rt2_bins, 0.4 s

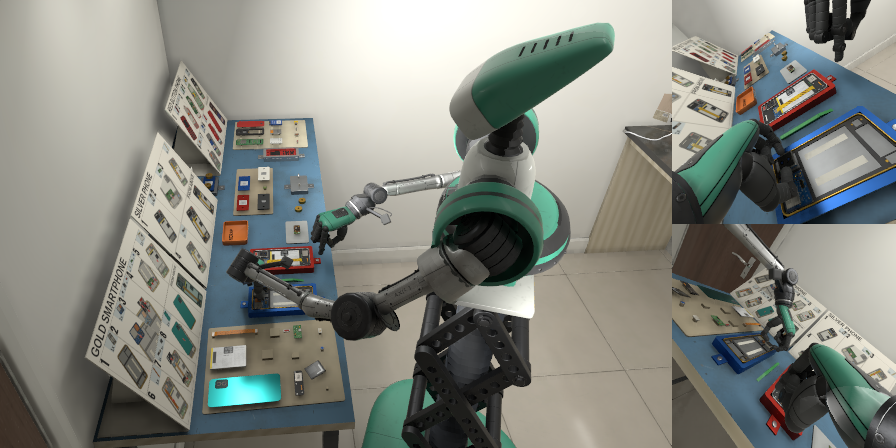R 417 -103 924, 31 31 -90, 65 62 44, 0, tips 21 44 80, 18 48 125, 6 44 74, -10 40 66, -22 39 59. L 539 53 877, -9 -4 -100, -38 92 0, 10, tips 17 -29 107, 18 -63 108, 7 -44 67, -10 -41 60, -21 -40 54. Base. Camera 88 1031 1941, 19 -76 -62, -97 -26 2

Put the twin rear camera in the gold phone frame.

0 128 128 128 128 128 128 255 128 128 128 128 128 128 128 128 128 128 128 128 128 128 128 128 128 126 130 127 128 255 128 128 128 128 128 128 128 128 128 128 128 128 128 128 128 128 128 128
